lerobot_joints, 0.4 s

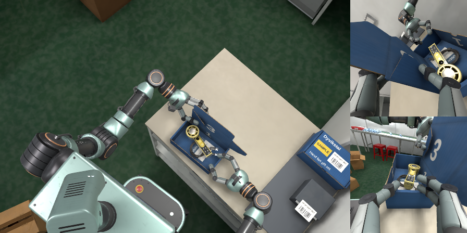R joints -6 21 90 95 -78 -15, 418 -147 914, 17 94 -31, 97 -11 20, 35, tips 0 -27 146, 12 25 146, -12 25 147. L joints 17 -2 78 70 -92 -51, 509 4 980, -1 -95 -31, -55 27 -79, 41, tips 0 30 145, 12 -28 147, -12 -28 146. Torso joints 801. Base. Camera 158 -134 2234, 23 17 -96, 60 -80 0
{"right_j1.pos": -6.3, "right_j2.pos": 21.5, "right_j3.pos": 89.7, "right_j4.pos": 94.5, "right_j5.pos": -78.4, "right_j6.pos": -15.5, "right_grip.pos": 28, "right_thumb_x.pos": 0.0, "right_thumb_y.pos": -27.2, "right_thumb_z.pos": 145.5, "right_index_x.pos": 11.5, "right_index_y.pos": 25.4, "right_index_z.pos": 146.2, "right_middle_x.pos": -11.5, "right_middle_y.pos": 25.4, "right_middle_z.pos": 146.9, "left_j1.pos": 17.4, "left_j2.pos": -1.5, "left_j3.pos": 78.2, "left_j4.pos": 70.3, "left_j5.pos": -92.3, "left_j6.pos": -51.0, "left_grip.pos": 32, "left_thumb_x.pos": 0.0, "left_thumb_y.pos": 30.3, "left_thumb_z.pos": 145.1, "left_index_x.pos": 11.5, "left_index_y.pos": -27.6, "left_index_z.pos": 146.6, "left_middle_x.pos": -11.5, "left_middle_y.pos": -27.5, "left_middle_z.pos": 146.4, "t1.pos": 800.5, "forward.pos": 0.0, "left.pos": 0.0, "turn_left.pos": 0.0}

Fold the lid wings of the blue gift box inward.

{"right_j1.pos": -6.3, "right_j2.pos": 21.3, "right_j3.pos": 89.0, "right_j4.pos": 94.1, "right_j5.pos": -78.4, "right_j6.pos": -16.0, "right_grip.pos": 30, "right_thumb_x.pos": 0.0, "right_thumb_y.pos": -30.1, "right_thumb_z.pos": 146.2, "right_index_x.pos": 11.5, "right_index_y.pos": 25.8, "right_index_z.pos": 146.1, "right_middle_x.pos": -11.5, "right_middle_y.pos": 24.6, "right_middle_z.pos": 147.1, "left_j1.pos": 15.4, "left_j2.pos": 2.1, "left_j3.pos": 78.3, "left_j4.pos": 73.6, "left_j5.pos": -92.5, "left_j6.pos": -13.2, "left_grip.pos": 22, "left_thumb_x.pos": 0.0, "left_thumb_y.pos": 23.4, "left_thumb_z.pos": 143.5, "left_index_x.pos": 11.5, "left_index_y.pos": -22.2, "left_index_z.pos": 145.6, "left_middle_x.pos": -11.5, "left_middle_y.pos": -21.8, "left_middle_z.pos": 145.2, "t1.pos": 800.0, "forward.pos": 0.1, "left.pos": -0.1, "turn_left.pos": 0.0}
